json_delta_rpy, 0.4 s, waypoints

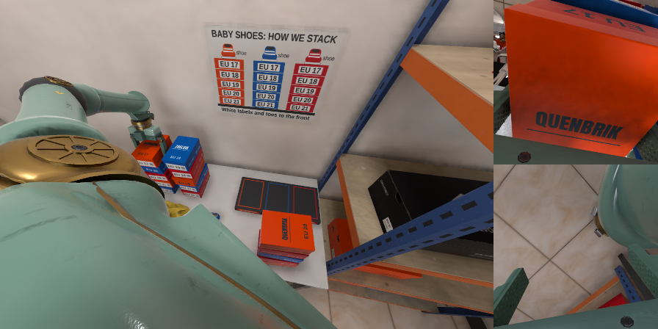R 26 -310 561, 0 0 -100, 1 100 0, 110. L 198 704 976, -21 -13 -97, 52 -85 0, 110. Base. Head 41 50. Camera 86 50 1506, 48 42 -77, 65 -76 0

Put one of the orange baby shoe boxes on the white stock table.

{"left": {"position": {"x": 0.1, "y": 0.2, "z": 0.6}, "rotation": {"roll": 0.0, "pitch": 0.0, "yaw": -0.3}, "grip": 0.84}, "base": {"forward": 0.3, "left": 0.0, "turn_left": 0.0}}
